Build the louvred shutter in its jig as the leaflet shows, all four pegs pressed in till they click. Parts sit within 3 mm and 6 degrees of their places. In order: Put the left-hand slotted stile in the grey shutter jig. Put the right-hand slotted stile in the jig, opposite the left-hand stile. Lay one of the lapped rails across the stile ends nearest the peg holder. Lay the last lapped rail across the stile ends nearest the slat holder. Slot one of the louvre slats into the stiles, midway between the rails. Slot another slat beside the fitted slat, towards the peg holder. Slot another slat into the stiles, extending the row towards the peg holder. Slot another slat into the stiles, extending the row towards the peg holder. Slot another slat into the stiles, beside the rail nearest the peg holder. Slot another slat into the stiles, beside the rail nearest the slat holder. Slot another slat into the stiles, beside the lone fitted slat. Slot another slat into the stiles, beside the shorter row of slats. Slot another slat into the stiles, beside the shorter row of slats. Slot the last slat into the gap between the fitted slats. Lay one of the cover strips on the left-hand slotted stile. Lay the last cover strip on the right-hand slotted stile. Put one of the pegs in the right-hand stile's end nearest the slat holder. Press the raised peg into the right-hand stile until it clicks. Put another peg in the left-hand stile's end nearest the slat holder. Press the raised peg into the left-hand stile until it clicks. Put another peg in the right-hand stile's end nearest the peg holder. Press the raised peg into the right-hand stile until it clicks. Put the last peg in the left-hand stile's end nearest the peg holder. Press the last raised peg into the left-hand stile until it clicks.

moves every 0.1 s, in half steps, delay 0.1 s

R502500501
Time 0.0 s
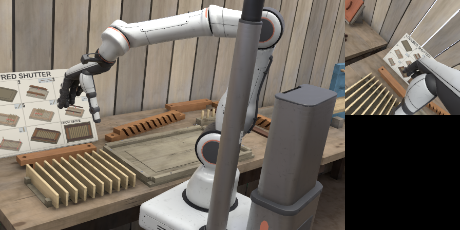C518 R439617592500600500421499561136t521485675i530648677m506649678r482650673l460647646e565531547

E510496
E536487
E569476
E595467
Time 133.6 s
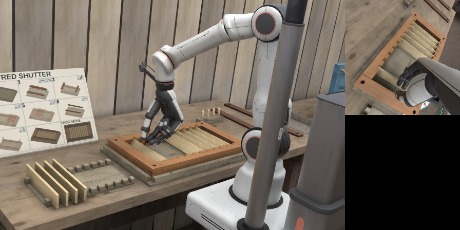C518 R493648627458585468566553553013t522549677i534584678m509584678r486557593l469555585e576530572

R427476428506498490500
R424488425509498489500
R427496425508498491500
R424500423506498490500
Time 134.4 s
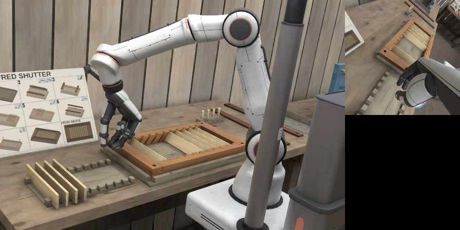C518 R462645595475595480573532560013t522549677i534584678m509583678r486557593l469555585e554535570

R429520429506498492500
R430522431506498492500
R432524432506498492500
R444522442505500494500
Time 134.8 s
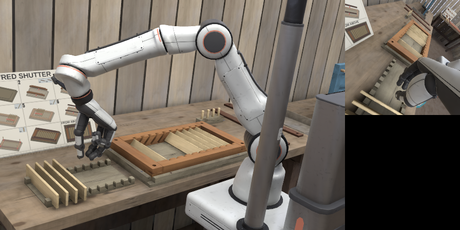C518 R446650580483598486575522562013t522549677i534584678m509583678r486557593l469555585e536544565

R457518455504500495500
R474512472503498497500
R489504488
hold
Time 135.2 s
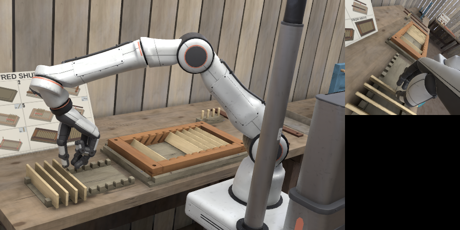C518 R438654572488599490576516564013t522549677i534584678m509583678r486557593l469555585e523555560

hold
hold
R500512500499500502500
R498526499
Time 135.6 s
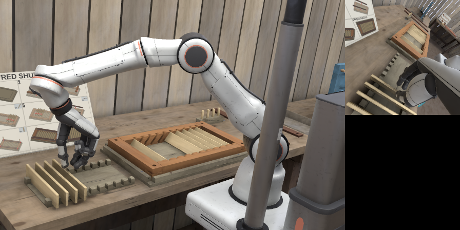C518 R438654572487599489575517564013t522549677i534584678m509583678r486557593l469555585e523555560

R500528500499500502500
R502522501
R503516503
R506514502
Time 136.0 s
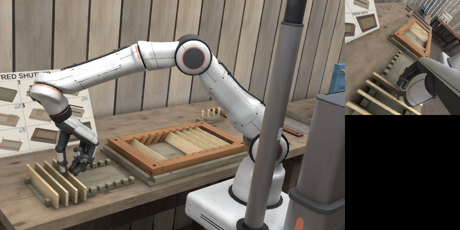C518 R437660572486598488575518563013t522549677i534584678m509583678r486557593l469555585e522556560

R507512504
R509510505
R507504504
hold
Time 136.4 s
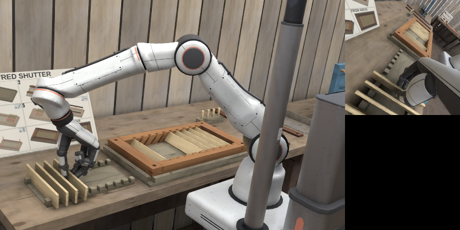C518 R438663572486598488575518563013t522549677i534584678m509583678r486557593l469555585e522556561

hold
Rt500504500i500498500m500497500
Rt500506500i500495500m500495500
Rt500506500m500495500
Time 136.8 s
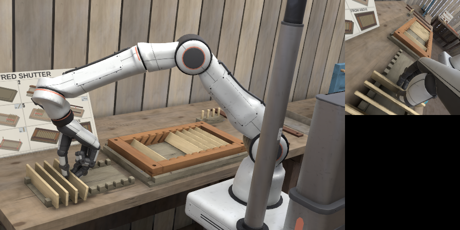C518 R438663572486598488575518563010t522551677i534583678m509582678r486557593l469555585e522556561

Rt500506500i500495500m500494500
Rt500503499i499499500m500498499
Rt500507497i499498499m500497498r500500499l501500499
Rt501511496i499497498m499496497r500500496l501501496
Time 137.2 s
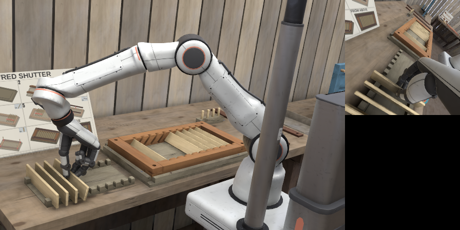C518 R438663572486598488575518563005t522553678i534580678m509579679r486557593l469555585e522556561

Rt501512496i499496498m499495497
Rr500500496l501501496
Rr500500496l501501496
R502494501r500500496
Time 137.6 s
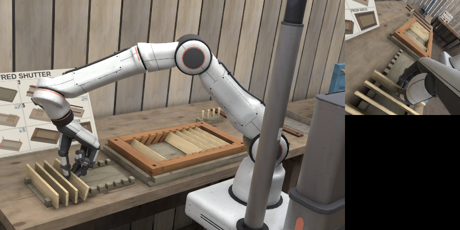C518 R438663572486598488575518563004t521555677i533580678m509579678r486557589l470556580e522556561

R506474505r500501496l500501497
R515454510r500501496l500501497
R534448528499500504500
R552452547495500509500r499501496l500501497
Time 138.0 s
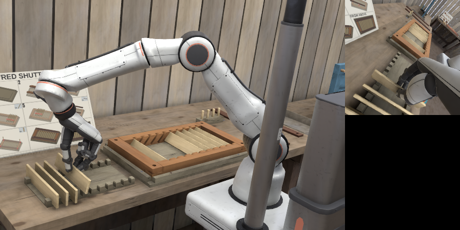C518 R440657574486598488575519563004t522555677i533580678m509579678r486558583l470558576e524553561

R566454558492502509500
R574454565492502509500
R577458570494502510500r500502499l500501499
R577462570494500510500
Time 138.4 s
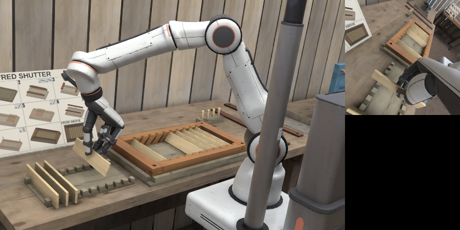C518 R454647588477596483573529562004t522555677i533580678m509579678r486559580l469559573e542540567

R580468573494500510500
R580474573491502511500
R581480574491502511500
R583486575494502510500
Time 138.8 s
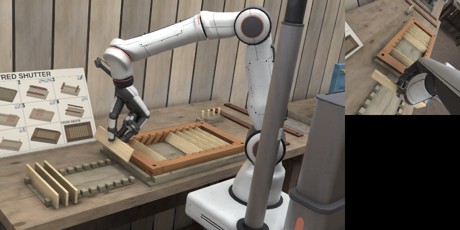C518 R471640603468592476570540559004t522555677i533580678m509579678r486560580l469560573e562532570

R581492574494502510500
R580498576494500510500
R580500576494500510500
R581504574494502510500
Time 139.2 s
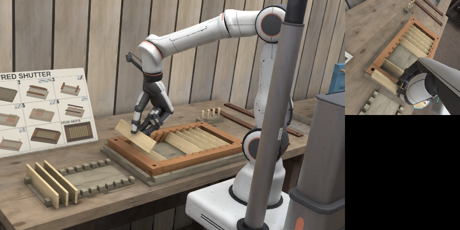C518 R488639620459586471566550556004t522555677i533580678m509579678r486560580l469560573e578529569

R580512573494502510500
R579522574494502510500
R574530570494502510500
R571538565494502508500
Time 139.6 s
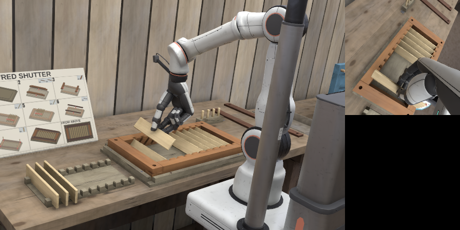C518 R505642636451580466561560552004t522555677i533580678m509579678r486560580l469560573e583529567

R555534552495502506500
R537526534499502504500t500510497r499501499
R520516517
R505504504501500498500
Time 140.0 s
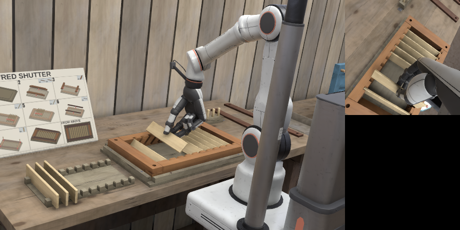C518 R515649646446576463558565549004t521555677i533580678m509579678r486561580l469560573e581529571

R498498499501500498500
hold
R501500498
R500498497504500498500
